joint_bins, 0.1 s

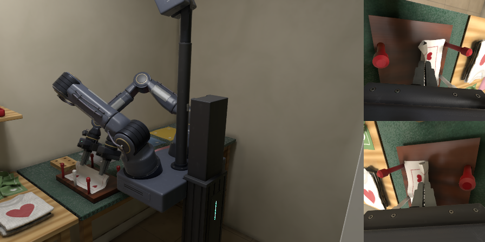R joints -21 68 19 83 -25 28 -131, 457 184 83, 1 45 -89, 0 -89 -45, 2. L joints 8 53 33 132 -79 71 96, 297 185 83, -1 44 -90, 0 90 44, 2. Torso joints 573. Base. Camera -712 883 680, 59 -76 -27, -78 -62 4

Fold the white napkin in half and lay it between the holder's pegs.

135 129 131 133 127 121 123 1 121 135 125 124 128 133 134 0 128 128 128 128
